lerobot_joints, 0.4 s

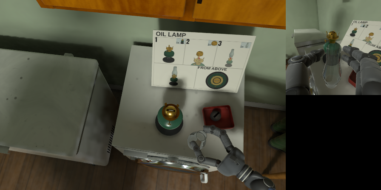R joints 27 73 -50 101 -11 35 146, 748 -356 167, 44 88 -19, 89 -45 0, 54, tips 0 -39 177, 15 38 178, -15 38 178. Torso joints 817. Camera 541 -243 1113, 31 16 -94, 30 -95 -6
{"j1.pos": 26.8, "j2.pos": 72.8, "j3.pos": -50.0, "j4.pos": 101.3, "j5.pos": -11.2, "j6.pos": 35.4, "j7.pos": 146.1, "grip.pos": 36, "thumb_x.pos": 0.0, "thumb_y.pos": -38.9, "thumb_z.pos": 176.7, "index_x.pos": 15.2, "index_y.pos": 37.7, "index_z.pos": 178.2, "middle_x.pos": -15.2, "middle_y.pos": 37.8, "middle_z.pos": 178.2, "t1.pos": 816.9}

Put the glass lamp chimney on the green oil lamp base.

{"j1.pos": 26.4, "j2.pos": 72.3, "j3.pos": -50.1, "j4.pos": 100.7, "j5.pos": -11.1, "j6.pos": 35.6, "j7.pos": 145.6, "grip.pos": 34, "thumb_x.pos": 0.0, "thumb_y.pos": -36.7, "thumb_z.pos": 176.8, "index_x.pos": 15.2, "index_y.pos": 35.5, "index_z.pos": 178.2, "middle_x.pos": -15.2, "middle_y.pos": 35.5, "middle_z.pos": 178.3, "t1.pos": 817.1}
